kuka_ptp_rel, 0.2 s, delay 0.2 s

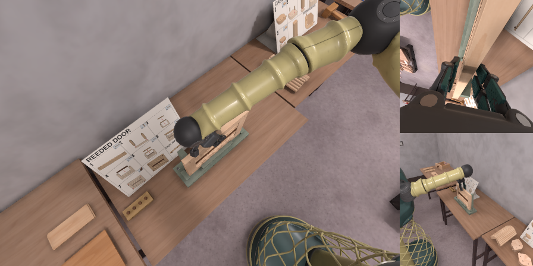R joints 106 37 57 96 95 94 -13, 744 -284 267, -20 -43 -88, 92 -40 -1, 38. Torso joints 770. Base. Camera 660 -18 952, 19 -34 -92, -90 -44 -3

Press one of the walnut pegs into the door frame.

PTP_REL {A1 0.46, A2 0.07, A3 0.09, A4 0.19, A5 0.29, A6 0.34, A7 -0.03}
GRIP(45.8)
